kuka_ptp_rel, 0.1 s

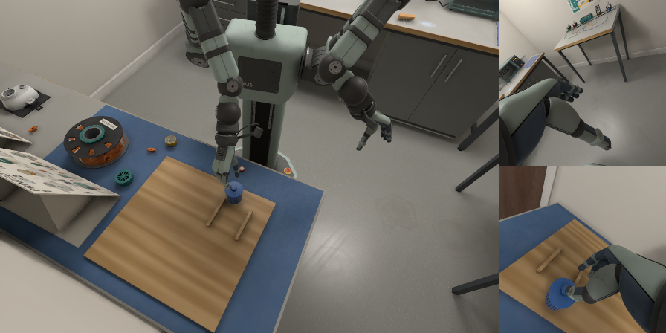R joints 151 -8 35 118 26 5 46, 487 -6 946, 8 28 -96, 96 -26 0, 21, tips 12 16 104, 13 62 105, 5 36 62, -8 34 56. L joints 170 21 20 132 82 -34 92, 330 380 1041, 25 16 -96, 54 -84 0, 81, tips 13 10 103, 18 -89 104, 3 -89 105, -11 -90 102. Torso joints 662. Base. Camera 900 116 1631, -57 -10 -82, -20 98 2

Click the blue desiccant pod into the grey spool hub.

R: PTP_REL {A1 -2.24, A2 -1.07, A3 -0.61, A4 0.59, A5 0.06, A6 2.88, A7 0.91}
L: PTP_REL {A1 -0.11, A2 -0.02, A3 -0.05, A4 -0.14, A5 -0.01, A6 0.04, A7 -0.09}
